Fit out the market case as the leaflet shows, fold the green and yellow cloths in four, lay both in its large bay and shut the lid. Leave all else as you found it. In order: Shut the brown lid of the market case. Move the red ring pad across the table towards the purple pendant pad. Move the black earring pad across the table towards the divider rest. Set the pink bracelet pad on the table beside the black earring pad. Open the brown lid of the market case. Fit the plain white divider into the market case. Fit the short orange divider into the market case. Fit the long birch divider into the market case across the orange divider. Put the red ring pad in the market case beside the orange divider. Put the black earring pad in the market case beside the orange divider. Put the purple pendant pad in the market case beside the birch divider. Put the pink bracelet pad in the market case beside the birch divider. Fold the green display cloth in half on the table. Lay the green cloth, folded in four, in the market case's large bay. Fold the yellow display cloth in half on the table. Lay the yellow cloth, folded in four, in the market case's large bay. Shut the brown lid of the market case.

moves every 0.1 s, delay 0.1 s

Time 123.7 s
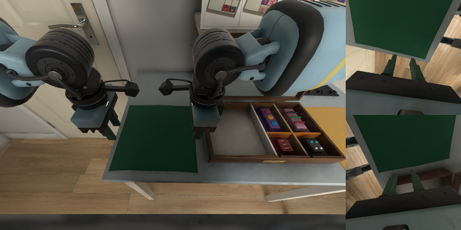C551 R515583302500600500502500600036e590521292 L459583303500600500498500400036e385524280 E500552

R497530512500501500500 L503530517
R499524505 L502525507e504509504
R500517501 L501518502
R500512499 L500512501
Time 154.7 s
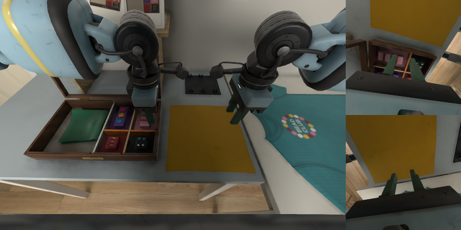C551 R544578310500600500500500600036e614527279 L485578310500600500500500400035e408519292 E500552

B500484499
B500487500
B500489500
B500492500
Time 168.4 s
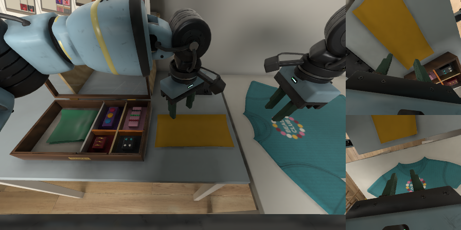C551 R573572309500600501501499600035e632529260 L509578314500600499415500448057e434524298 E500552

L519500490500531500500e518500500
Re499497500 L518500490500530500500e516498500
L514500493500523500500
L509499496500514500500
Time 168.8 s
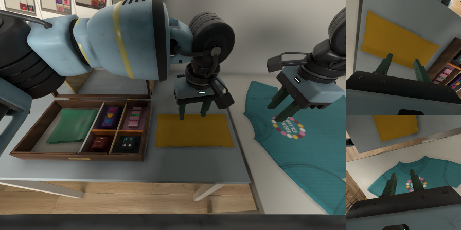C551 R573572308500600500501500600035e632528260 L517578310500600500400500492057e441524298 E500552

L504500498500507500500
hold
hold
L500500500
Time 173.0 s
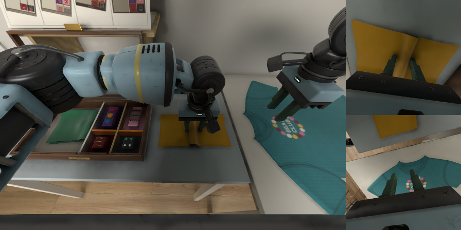C551 R573572309500600500501500600035e632528260 L519597310501600500400501501037e441535299 E500552

hold
hold
hold
L500505500500500500503
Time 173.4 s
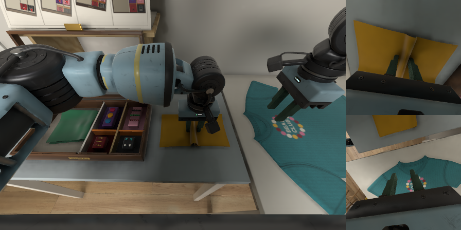C551 R573572309500600500501500600035e632528260 L518597310501600500400501501027e441535299 E500552

L500505500500500500493
hold
hold
hold
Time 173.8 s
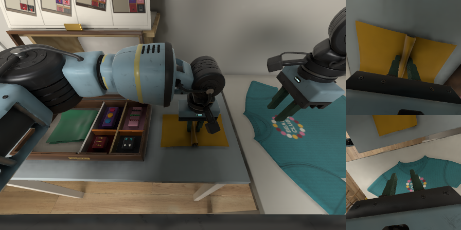C551 R573572309500600500501500600035e632528260 L519597310501600500400501501020e441535299 E500552

L500505500499500500493
hold
L500505499500500500493
L500505499500500500493
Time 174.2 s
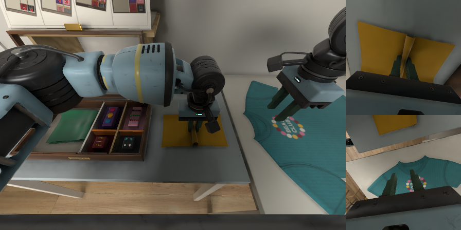C551 R573572309500600500501500600035e632528260 L518597310501600500400501500009e441535299 E500552

L500505500500501500495
L500505500500501500495
hold
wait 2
L500505500499500501490
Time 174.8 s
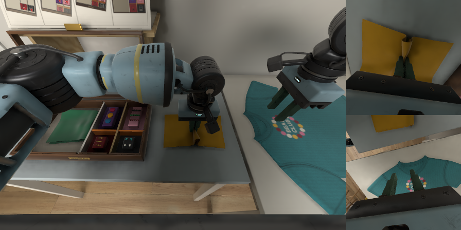C551 R573572309500600500501500600035e632528260 L518597310502600500400502501003e441535299 E500552

hold
L500505499500500500500
hold
hold
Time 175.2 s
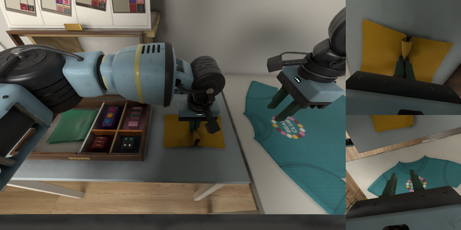C551 R573572309500600500501500600035e632528260 L518597310501600500400501501003e441535299 E500552

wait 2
L500500500
L500494500
L500484499
L500476499
L500479500
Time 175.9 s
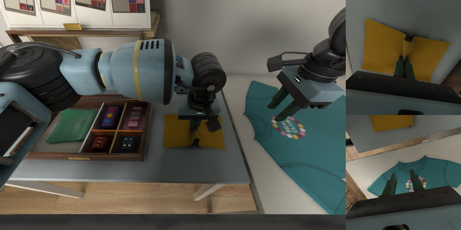C551 R573572309500600500501500600035e632528260 L518592309501600500400501501003e441532299 E500552

L500486500
L500493500
hold
hold
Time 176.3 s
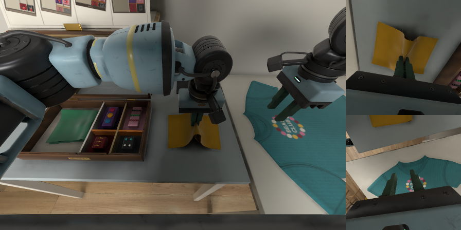C551 R573572309500600500501500600035e632528260 L518587310501600500400501501003e441530298 E500552

hold
L500494500
L499486500
L496476500
L493468499e495481497
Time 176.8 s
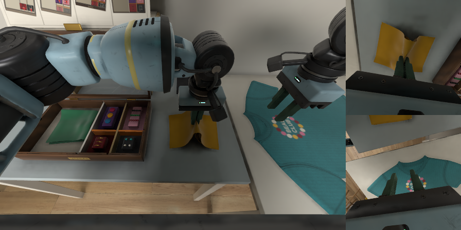C551 R573572309500600500501500600035e632528260 L518583310501600500400501501003e440527298 E500552

L488464496e489477496
L482464493
L473465490
L465468488499500501500
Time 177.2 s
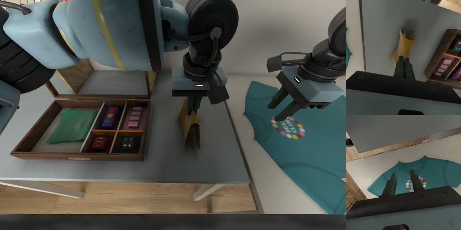C551 R573572309500600500501500600035e632529260 L511567308501600500400501501003e432518296 E500552

L457477490
L452487494
L449495498
L447499500e452504486
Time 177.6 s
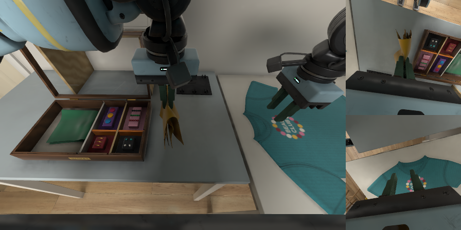C551 R573572309500600500501500600035e632528260 L492558304501600500400501501003e413517293 E500552

L447501501e452503482
L448502501
L450508500
L453513500
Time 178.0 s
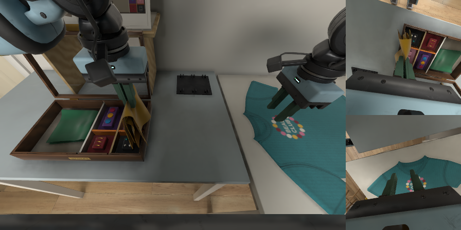C551 R573572309500600500501500600035e632528260 L468559305501600500400501501003e392520284 E500552

L455517501
L457518501
L459515500500500499500e469511473
L461511500500500498500
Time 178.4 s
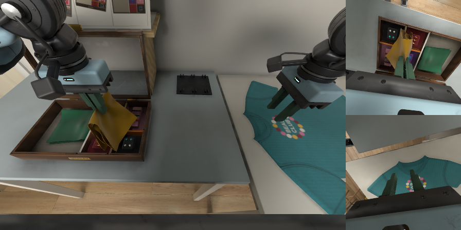C551 R573572309500600500501500600035e632529260 L449566305501600500400501501003e377527273 E500552

L462508500500500496500
L462505501500500495500
L463505501500500495500
L464507500499500495500
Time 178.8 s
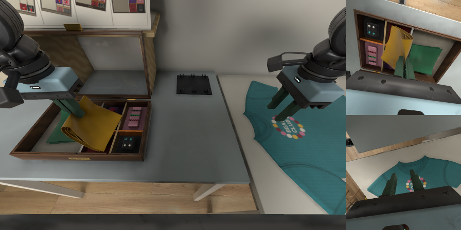C551 R573572309500600500501500600035e632528260 L432569305507600500400507501003e365532259 E500552

L467509500500500494500
L471512500500499492500
L474514500500499491500
L476516500500500490500
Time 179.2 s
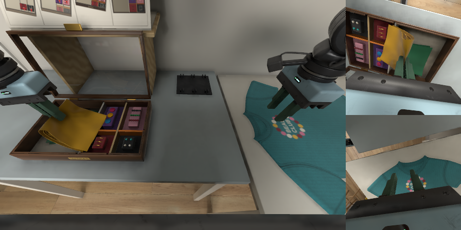C551 R573572309500600500501500600035e632528260 L417574306518598500402518501003e358536246 E500552

L478517501500500490500
L480517500500500490500
L481517500500500490500
L482518500500500489500
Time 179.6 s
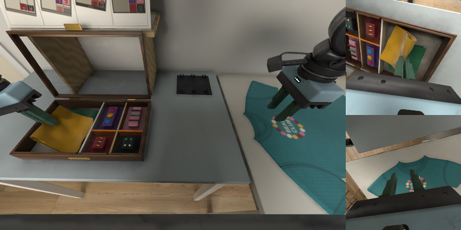C551 R573572309500600500501500600035e632528260 L408582306533594500406533501003e355539236 E500552

L485519500500500490500
L488518500500500491500
L491515501500500493500
L493512500500500494500
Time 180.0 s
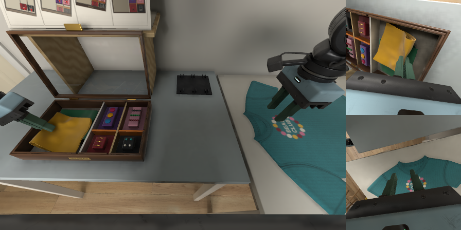C551 R573572309500600500501500600035e632528260 L402590306546589499411546501003e354541232 E500552

L497507500
L499502500
hold
hold
L500500500500500500515
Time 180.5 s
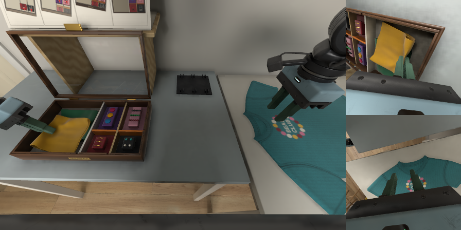C551 R573572309500600500501500600035e632528260 L400592306550587499413550501003e354541231 E500552

hold
hold
hold
hold
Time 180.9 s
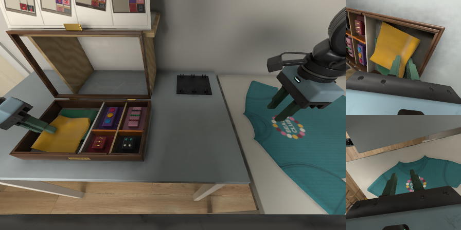C551 R573572309500600500501500600035e632528260 L400592306550587499413550501018e354541231 E500552

hold
L497495500
L493488500
L487478501
L484469502500500501540
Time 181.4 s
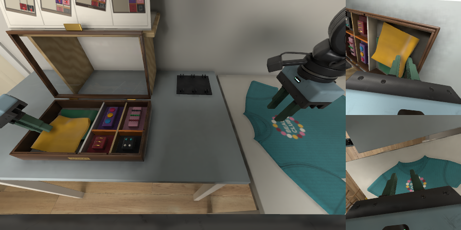C551 R573572309500600500501500600035e632528260 L397587306550587499413550501018e354540230 E500552

L493462505501500503540
L505457509501500505540
Re500500499 L514455512501499508527e505488522
Re500500499 L519455514502499509500e507485526
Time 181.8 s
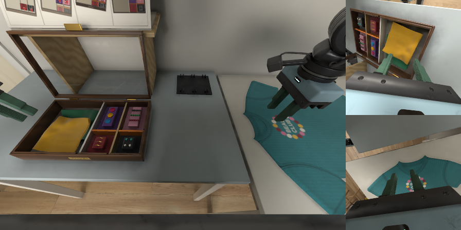C551 R573572309500600500501500600035e632529260 L398569310543590501410543501068e355537236 E500552

L521455514503500508500
L521455513502500508500
L520455514502500508500
L521456514502500509500
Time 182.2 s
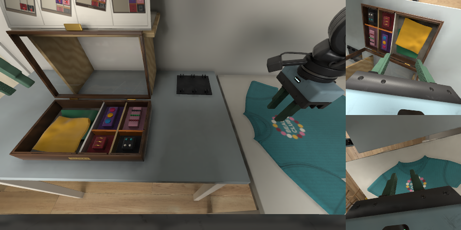C551 R573572309500600500501500600035e632528260 L407548316531595505405531502068e361530250 E500552

L522457516503499509500e522473533
L523459520503499509500e526470532
L525466527503500509500e531471533
L527473533502500509500
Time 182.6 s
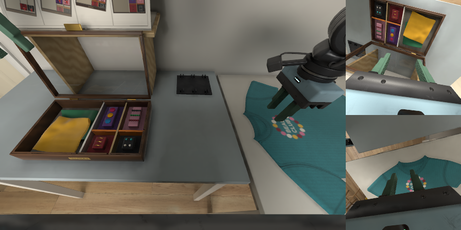C551 R573572309500600500501500600035e632528260 L417530325518598509402518502068e372517265 E500552

L528482539502499509500
L528489542503499509500
L525493540503500508500
L522495535503500507500
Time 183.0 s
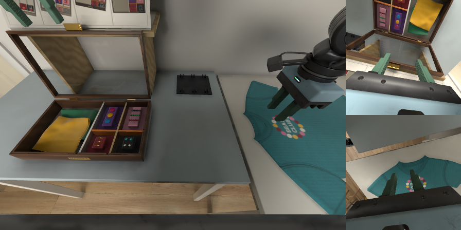C551 R573572309500600500501500600035e632528260 L429524342505599512400504502068e391509279 E500552

L514502523
L506507511501500502500
L500506504501500501500
hold
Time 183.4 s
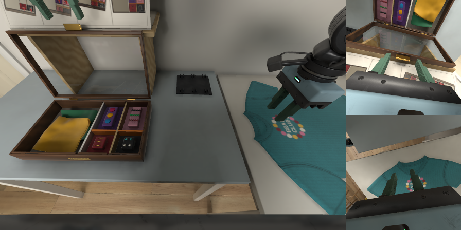C551 R573572309500600500501500600035e632528260 L433525349500599513400500502068e399507283 E500552

hold
hold
hold
L500503502
L500506504
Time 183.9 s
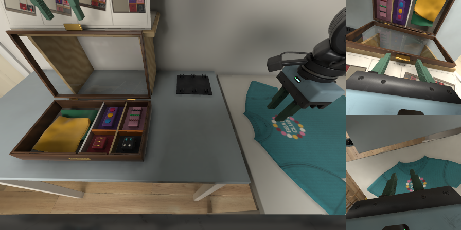C551 R573572309500600500501500600035e632528260 L433525349500599514400500502068e398508283 E500552

L500511504
L500515502
L499513501
L500509500
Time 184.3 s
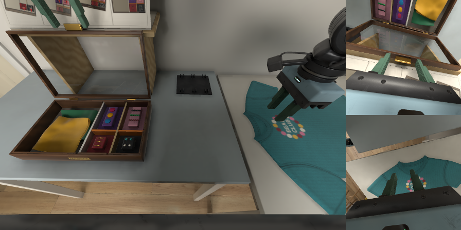C551 R573572309500600500501500600035e632528260 L433531350500599514400500502068e397511283 E500552

L500505500
hold
R500500500 L500501500500500500462
hold
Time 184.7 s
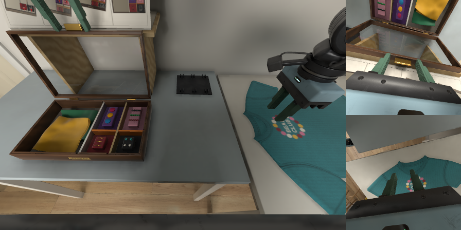C551 R573572309500600500501500600035e632528260 L433532350500599514400500502054e396511283 E500552

hold
hold
hold
hold
L500501494499500500500
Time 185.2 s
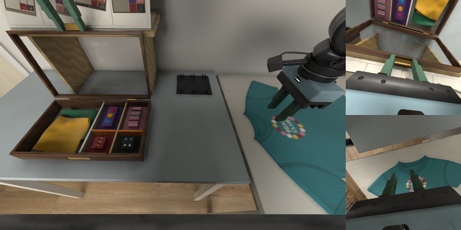C551 R573572309500600500501500600035e632528260 L433532350500599514400500502044e396511283 E500552

L500499487
L499499474498500500500e484493487
L499499464496500500500e479491481
L499502459496500500500
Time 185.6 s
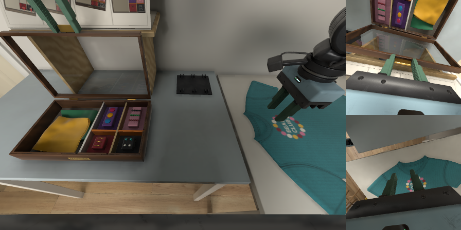C551 R573572309500600500501500600035e632528260 L433530340501599513400500502043e389509278 E500552

L499505459496500500500
L499508459495500500500
L499510459
L499514460496500500500
